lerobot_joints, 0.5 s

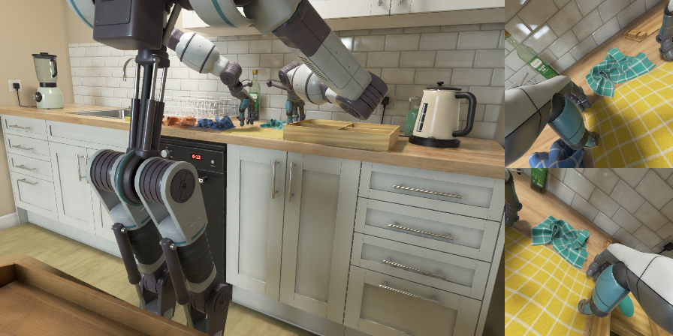R joints 60 31 -58 97 27 -79 54, 755 -77 943, -1 -1 -100, 100 -1 -1, 60, tips 21 18 153, 30 98 155, 6 98 154. L joints 106 40 -123 99 46 -48 84, 757 172 943, 1 1 -100, -100 0 -1, 61, tips 22 -17 153, 30 -98 155, 6 -98 155. Torso joints 552. Base. Camera -654 -606 1128, 86 45 -25, 47 -88 3
{"right_j1.pos": 60.3, "right_j2.pos": 30.6, "right_j3.pos": -58.3, "right_j4.pos": 97.0, "right_j5.pos": 27.1, "right_j6.pos": -79.0, "right_j7.pos": 54.0, "right_grip.pos": 50, "right_thumb_x.pos": 21.5, "right_thumb_y.pos": 18.1, "right_thumb_z.pos": 153.0, "right_index_x.pos": 29.7, "right_index_y.pos": 98.1, "right_index_z.pos": 154.9, "right_middle_x.pos": 6.0, "right_middle_y.pos": 98.4, "right_middle_z.pos": 154.3, "left_j1.pos": 106.0, "left_j2.pos": 40.1, "left_j3.pos": -122.5, "left_j4.pos": 98.9, "left_j5.pos": 45.6, "left_j6.pos": -48.4, "left_j7.pos": 84.1, "left_grip.pos": 51, "left_thumb_x.pos": 21.5, "left_thumb_y.pos": -17.3, "left_thumb_z.pos": 153.0, "left_index_x.pos": 29.5, "left_index_y.pos": -98.2, "left_index_z.pos": 155.0, "left_middle_x.pos": 5.8, "left_middle_y.pos": -98.3, "left_middle_z.pos": 154.7, "t1.pos": 552.3, "forward.pos": 0.0, "left.pos": 0.0, "turn_left.pos": 0.0}

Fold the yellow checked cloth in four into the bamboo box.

{"right_j1.pos": 60.0, "right_j2.pos": 30.5, "right_j3.pos": -58.4, "right_j4.pos": 96.7, "right_j5.pos": 26.8, "right_j6.pos": -78.6, "right_j7.pos": 54.0, "right_grip.pos": 50, "right_thumb_x.pos": 21.7, "right_thumb_y.pos": 18.2, "right_thumb_z.pos": 153.1, "right_index_x.pos": 30.1, "right_index_y.pos": 98.6, "right_index_z.pos": 154.9, "right_middle_x.pos": 6.0, "right_middle_y.pos": 98.4, "right_middle_z.pos": 154.2, "left_j1.pos": 105.3, "left_j2.pos": 39.8, "left_j3.pos": -122.4, "left_j4.pos": 98.2, "left_j5.pos": 45.1, "left_j6.pos": -48.2, "left_j7.pos": 84.3, "left_grip.pos": 51, "left_thumb_x.pos": 20.9, "left_thumb_y.pos": -16.6, "left_thumb_z.pos": 153.6, "left_index_x.pos": 29.5, "left_index_y.pos": -98.0, "left_index_z.pos": 155.0, "left_middle_x.pos": 5.9, "left_middle_y.pos": -98.0, "left_middle_z.pos": 154.8, "t1.pos": 552.2, "forward.pos": -0.1, "left.pos": 0.1, "turn_left.pos": 0.0}
